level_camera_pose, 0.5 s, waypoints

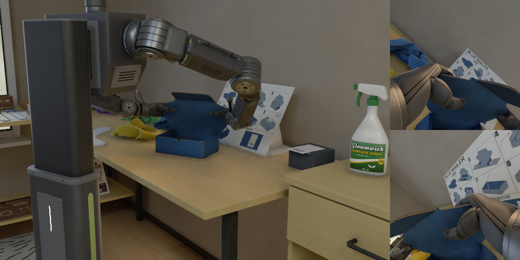R 87 318 1796, -78 10 61, 62 0 79, 41, tips 13 13 105, 17 67 106, 4 66 105, -11 66 102, -23 68 92. L -87 318 1887, 94 10 -31, -31 0 -95, 39, tips 13 -15 104, 18 -66 105, 3 -66 105, -10 -67 102, -23 -68 92. Base. Camera 478, 0 21 98, 100 0 0
R522579699422510561562500579041t500500500i500500500m500500500r500500500l500500500 L478579722594510469469500405039t500500500i500500500m500500500r500500500l500500500 B500500500

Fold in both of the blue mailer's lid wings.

R519579701448509585586500552040t500501500i500498500m500501500 L481579721599510503503500400040t500502500i501500500m500501500
